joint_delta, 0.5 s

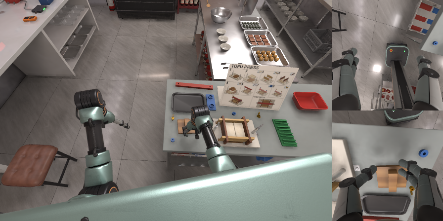R joints 3 -2 82 -2 -85 -83, 431 -224 880, 0 0 -100, 11 99 0, 48, tips 0 -33 145, 12 32 147, -12 32 147. L joints 9 -10 107 -10 -115 87, 448 195 1056, 0 0 -100, 0 -100 0, 126, tips 0 75 145, 12 -74 147, -12 -74 147. Torso joints 942. Base. Camera 121 -12 1689, 52 -9 -85, -17 -99 0

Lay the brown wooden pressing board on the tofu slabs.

R597499388500513509501t500500500i500500500m500500500 L501500498500500500500 B500500500
